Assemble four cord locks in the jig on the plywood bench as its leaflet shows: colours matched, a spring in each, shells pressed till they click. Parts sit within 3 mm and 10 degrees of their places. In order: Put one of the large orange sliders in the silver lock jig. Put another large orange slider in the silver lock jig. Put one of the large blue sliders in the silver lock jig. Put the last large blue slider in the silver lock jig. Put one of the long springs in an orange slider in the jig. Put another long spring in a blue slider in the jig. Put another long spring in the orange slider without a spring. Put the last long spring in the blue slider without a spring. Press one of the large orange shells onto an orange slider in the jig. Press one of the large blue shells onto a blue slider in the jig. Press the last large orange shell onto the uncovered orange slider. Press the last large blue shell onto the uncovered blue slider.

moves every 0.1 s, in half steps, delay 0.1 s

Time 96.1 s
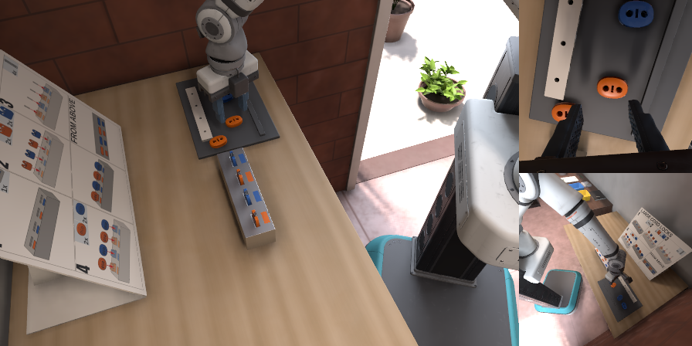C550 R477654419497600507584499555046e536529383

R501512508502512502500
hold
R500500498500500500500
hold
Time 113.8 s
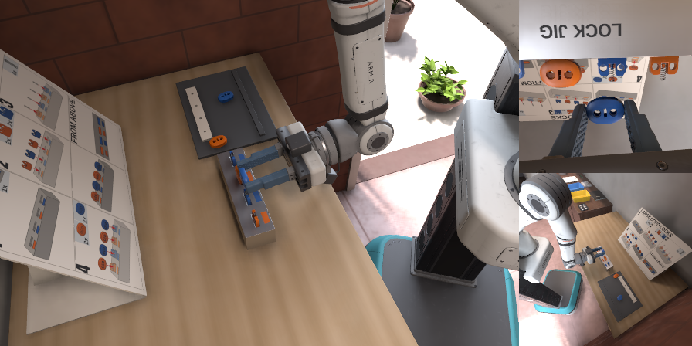C550 R483642364405511471530504405037e527543387

R500500500500500500500
hold
R500500498
hold
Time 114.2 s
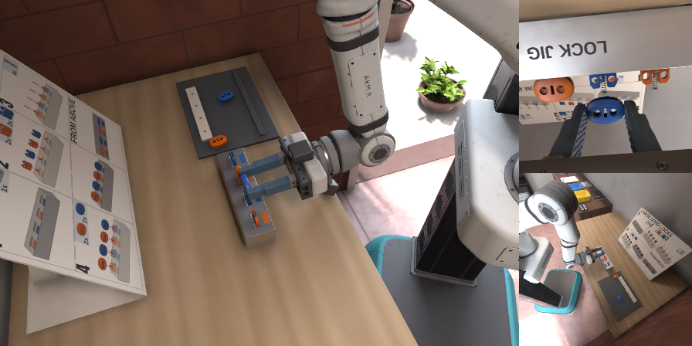C550 R484643363405509472528500404037e525547387

R500502498502500500500
R500502498
hold
hold
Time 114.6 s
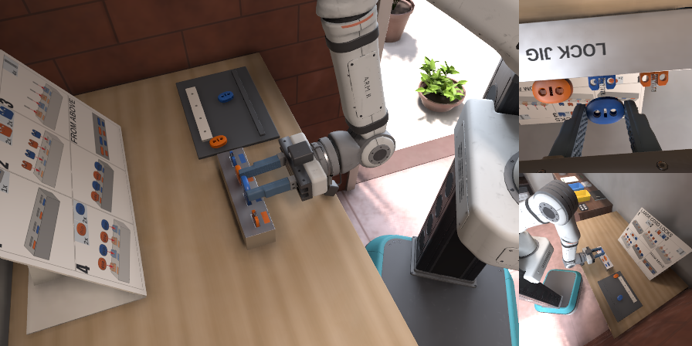C550 R484644363405509472528501404037e525547386

hold
R500502500
R500506500
R500510500
R500512500
R500512500
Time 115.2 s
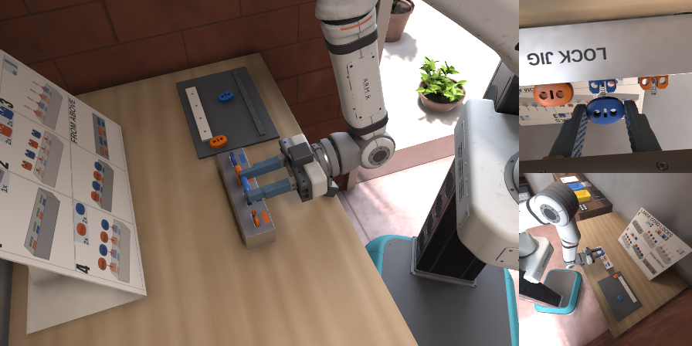C550 R484645363405509472528501404037e524548387

R500510500
R500506500
hold
hold
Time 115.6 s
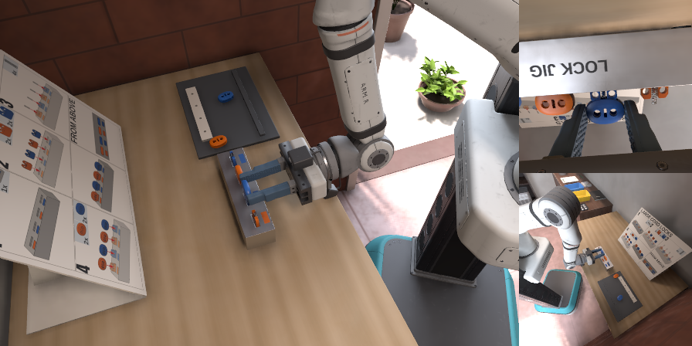C550 R484647363405509472528501404037e523550387

hold
R500508500
R500516500
R500518500
R500514500
